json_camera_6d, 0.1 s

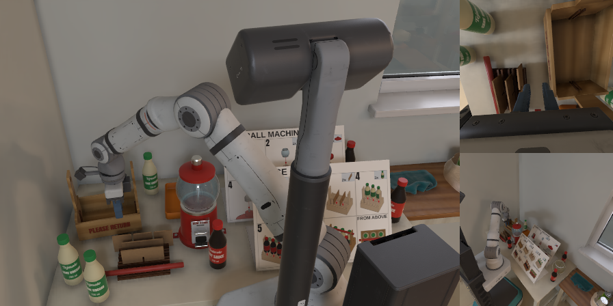R -332 173 1224, -2 84 55, -22 -54 81, 22. Base. Camera 943, 1 -84 -54
{"arm": {"position": [-0.332, 0.173, 1.224], "rotation": [-0.975, 0.108, -0.196, -0.223, -0.536, 0.814], "gripper": 0.022}, "base": [0.000, 0.000, 0.000]}

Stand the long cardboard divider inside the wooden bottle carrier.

{"arm": {"position": [-0.293, 0.191, 1.207], "rotation": [-0.983, 0.092, -0.160, -0.185, -0.532, 0.826], "gripper": 0.022}, "base": [0.000, 0.000, 0.000]}
